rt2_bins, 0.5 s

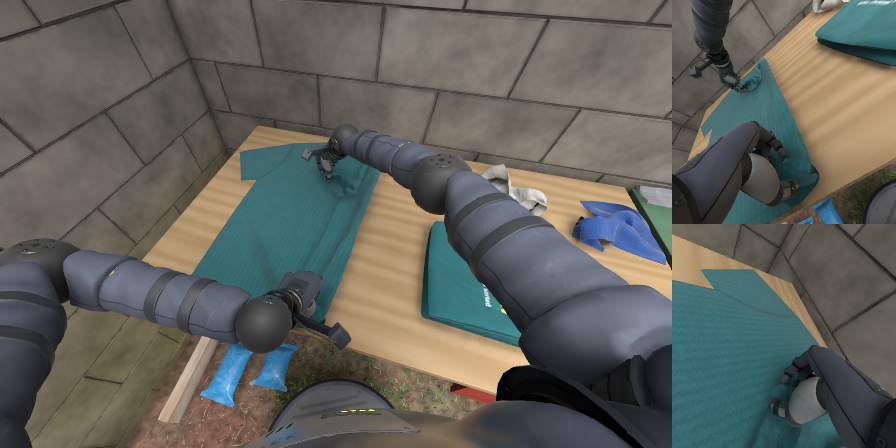R 768 -89 820, 0 0 -100, 95 30 0, 14, tips 15 27 124, 15 67 126, 6 44 74, -10 40 66, -22 39 60. L 335 4 838, 0 0 -100, -90 44 0, 22, tips 15 -21 124, 15 -72 125, 6 -43 74, -10 -40 66, -21 -39 60. Base. Head -10 52. Camera 124 -13 1388, 61 -11 -79, -17 -99 0

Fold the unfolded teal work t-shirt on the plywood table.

0 128 128 128 128 128 128 242 128 133 128 128 123 128 128 128 128 128 128 128 128 128 128 128 128 128 128 128 128 219 128 123 128 128 131 128 128 128 128 128 128 128 128 128 128 128 128 128 128 128
